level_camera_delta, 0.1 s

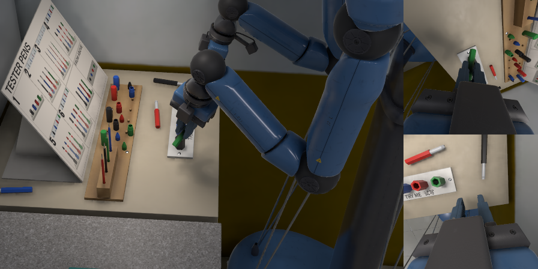R 57 1008 1402, -26 97 1, 3 0 100, 30. L 5 978 1135, -20 96 21, -81 -28 51, 13. Base. Camera 1943, 3 66 75, 100 -5 0

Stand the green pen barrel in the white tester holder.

R500500500 L496492542526490487487 B500500500
